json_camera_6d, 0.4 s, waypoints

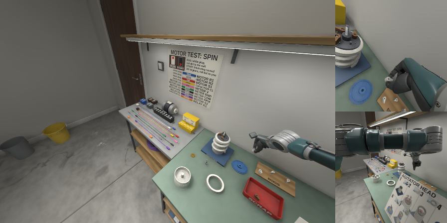R 510 220 649, 2 82 58, 40 -54 75, 1, tips 15 35 124, 16 57 126, 7 45 66, -10 42 58, -22 41 53. Base. Head 0 35. Camera 710, 0 -82 -58
{"arm": {"position": [0.510, 0.220, 0.649], "rotation": [-0.918, -0.216, 0.333, 0.396, -0.536, 0.746], "gripper": 0.001, "thumb": [0.015, 0.035, 0.124], "index": [0.016, 0.057, 0.126], "middle": [0.007, 0.045, 0.066], "ring": [-0.010, 0.042, 0.058], "little": [-0.022, 0.041, 0.053]}, "base": [0.000, 0.000, 0.000], "head": [0.001, 0.611]}

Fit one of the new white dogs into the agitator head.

{"arm": {"position": [0.414, 0.117, 0.649], "rotation": [-0.991, -0.066, 0.113, 0.130, -0.571, 0.810], "gripper": 0.000, "thumb": [0.015, 0.044, 0.122], "index": [0.017, 0.048, 0.123], "middle": [0.007, 0.044, 0.066], "ring": [-0.010, 0.042, 0.058], "little": [-0.021, 0.040, 0.054]}, "base": [0.000, 0.000, 0.000], "head": [0.001, 0.611]}
